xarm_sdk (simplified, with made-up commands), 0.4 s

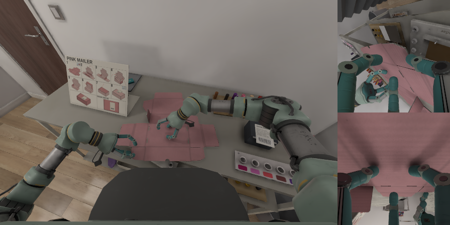R 489 20 27, 2 53 -85, -86 44 26, 59, tips 0 -37 146, 32 19 146, -33 19 146. L 367 179 36, 0 -76 -65, 0 65 -76, 46, tips 0 32 147, 27 -15 147, -26 -15 146. Base. Head 0 49. Camera 99 2 616, 66 0 -75, 0 -100 0
right.set_servo_cartesian([489.3, 20.4, 27.4, 163.2, 27.5, -125.0])
right.set_gripper_position(353)
right.move_thumb(0.0, -37.3, 146.4)
right.move_index(32.4, 18.5, 146.3)
right.move_middle(-32.9, 19.1, 146.1)
left.set_servo_cartesian([367.1, 179.0, 36.4, -130.6, 0.1, 179.8])
left.set_gripper_position(276)
left.move_thumb(0.0, 32.4, 147.5)
left.move_index(26.7, -15.1, 146.6)
left.move_middle(-26.0, -15.4, 146.3)
base.move(0.0, 0.0, 0.0)
head.move(0.2, 48.8)

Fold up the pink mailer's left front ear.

right.set_servo_cartesian([487.2, 20.1, 13.1, 162.6, 27.4, -124.8])
right.set_gripper_position(457)
right.move_thumb(0.0, -46.3, 148.4)
right.move_index(51.4, 17.5, 148.3)
right.move_middle(-33.3, 19.2, 146.1)
left.set_servo_cartesian([367.8, 167.3, 69.1, -130.1, -0.1, 179.7])
left.set_gripper_position(260)
left.move_thumb(0.0, 26.9, 145.8)
left.move_index(27.0, -15.2, 146.7)
left.move_middle(-26.1, -15.5, 146.3)
base.move(0.0, -0.1, 0.0)
